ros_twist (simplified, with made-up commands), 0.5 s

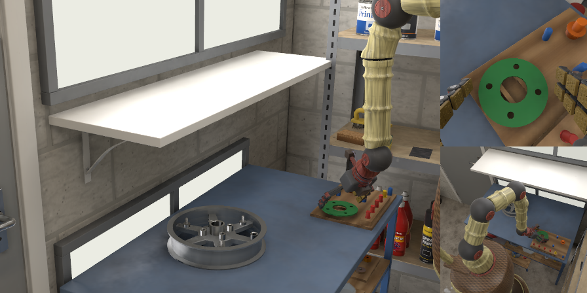R 492 -273 43, 43 -48 -76, -69 -72 7, 126. Base. Camera 172 1495 819, 36 -87 -32, -92 -39 2

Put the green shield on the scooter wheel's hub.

twist: {linear: {x: -0.001, y: 0.000, z: -0.017}, angular: {x: 0.00, y: 0.00, z: 0.00}}
gripper: {position: 0.104}
cmd_vel: {linear: {x: 0.000, y: 0.000}, angular: {z: 0.000}}
